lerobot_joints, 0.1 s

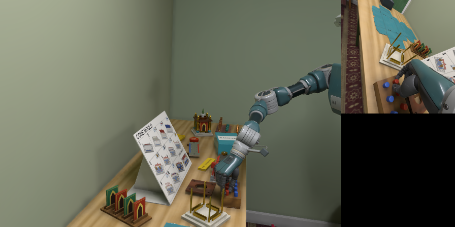R joints 69 -6 -95 55 -132 46 -135, 613 224 59, 0 0 -100, 85 52 0, 5, tips 15 32 124, 16 60 125, 7 45 64, -10 42 58, -21 41 52. Torso joints 761. Base. Camera 878 1292 617, -4 -97 -24, -100 3 3
{"j1.pos": 69.0, "j2.pos": -5.8, "j3.pos": -95.2, "j4.pos": 54.9, "j5.pos": -132.1, "j6.pos": 46.4, "j7.pos": -134.8, "grip.pos": 6, "thumb_x.pos": 14.8, "thumb_y.pos": 31.8, "thumb_z.pos": 124.3, "index_x.pos": 15.8, "index_y.pos": 59.8, "index_z.pos": 124.9, "middle_x.pos": 6.7, "middle_y.pos": 44.7, "middle_z.pos": 64.1, "ring_x.pos": -9.9, "ring_y.pos": 41.6, "ring_z.pos": 58.0, "little_x.pos": -21.4, "little_y.pos": 40.9, "little_z.pos": 52.4, "t1.pos": 760.9, "forward.pos": 0.0, "left.pos": 0.0, "turn_left.pos": 0.0}

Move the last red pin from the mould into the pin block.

{"j1.pos": 69.1, "j2.pos": -5.7, "j3.pos": -95.2, "j4.pos": 54.9, "j5.pos": -132.2, "j6.pos": 46.4, "j7.pos": -134.7, "grip.pos": 10, "thumb_x.pos": 14.8, "thumb_y.pos": 28.8, "thumb_z.pos": 124.3, "index_x.pos": 14.8, "index_y.pos": 63.1, "index_z.pos": 124.9, "middle_x.pos": 6.7, "middle_y.pos": 44.2, "middle_z.pos": 65.5, "ring_x.pos": -10.4, "ring_y.pos": 41.2, "ring_z.pos": 58.6, "little_x.pos": -21.2, "little_y.pos": 40.5, "little_z.pos": 53.4, "t1.pos": 760.9, "forward.pos": 0.0, "left.pos": 0.0, "turn_left.pos": 0.0}
